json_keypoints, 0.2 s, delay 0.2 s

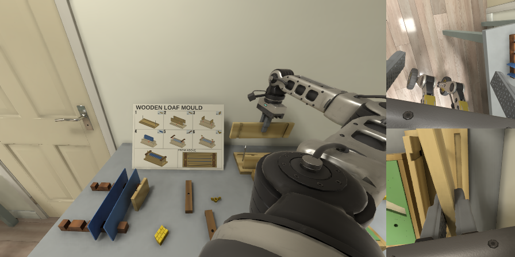R 140 -687 1037, 7 1 -100, 66 -75 4, 11. L 398 288 1149, 28 -22 -93, 13 -96 26, 110. Base. Head -56 29. Camera 91 -76 1326, 49 -73 -48, -83 -56 0
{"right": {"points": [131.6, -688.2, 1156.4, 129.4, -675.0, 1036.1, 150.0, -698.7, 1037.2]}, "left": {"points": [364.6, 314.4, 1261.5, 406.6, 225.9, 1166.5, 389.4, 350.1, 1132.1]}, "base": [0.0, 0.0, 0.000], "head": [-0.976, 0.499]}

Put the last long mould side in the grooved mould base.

{"right": {"points": [99.4, -738.9, 1102.7, 94.1, -731.0, 982.7, 105.4, -747.9, 982.8]}, "left": {"points": [364.6, 314.5, 1261.7, 406.6, 226.0, 1166.6, 389.4, 350.2, 1132.3]}, "base": [-0.1, 0.0, 0.000]}
